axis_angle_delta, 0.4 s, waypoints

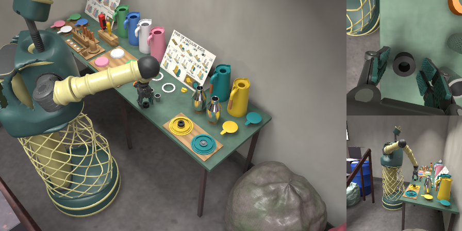R 563 71 29, 0 0 -100, 93 37 0, 66. Base. Camera 471 -1505 1665, 12 65 -75, 98 -19 -1

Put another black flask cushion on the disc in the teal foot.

position: 0.0 0.0 0.0; rotation: 0.10 -0.05 0.99 0.5; gripper: 3.8
base: 0.0 0.0 0.0
